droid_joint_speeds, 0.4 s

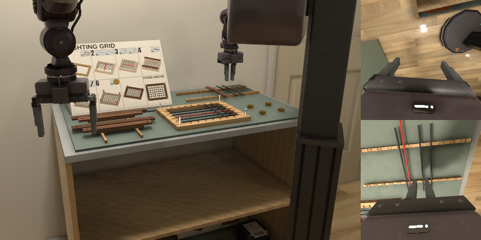R joints 56 91 -91 70 -58 12 -61, 294 -662 94, 0 1 -100, -73 -68 0, 19. L joints 107 60 -128 103 -65 3 -111, 450 328 162, 0 0 -100, -88 -47 0, 110. Torso joints 830. Base. Camera -87 990 463, 34 -88 -32, -94 -35 0

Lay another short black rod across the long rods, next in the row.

[-0.05, -0.43, -0.01, -0.97, -0.08, 0.31, -0.46, 0.83, 0.00, 0.01, 0.00, 0.00, 0.00, 0.00, 0.00, 0.00, 0.000, 0.000, 0.000, 0.000]
